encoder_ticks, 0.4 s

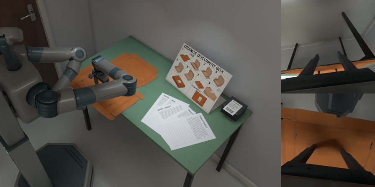R joints 79 19 -99 104 76 -80 87, 532 -16 815, 1 0 -100, 0 100 0, 110. L joints 74 -14 -141 135 31 -116 163, 351 10 777, 71 0 -70, 0 100 0, 80. Torso joints 707. Base. Camera -207 -1146 2223, 48 48 -74, 72 -70 1
2948,2259,921,3229,2912,1134,3039,110,2894,1894,445,3588,2400,733,3903,80,707,0,0,2048

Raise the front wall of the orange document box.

2938,2266,917,3237,2910,1137,3042,110,2895,1895,448,3592,2403,731,3903,80,706,0,0,2048
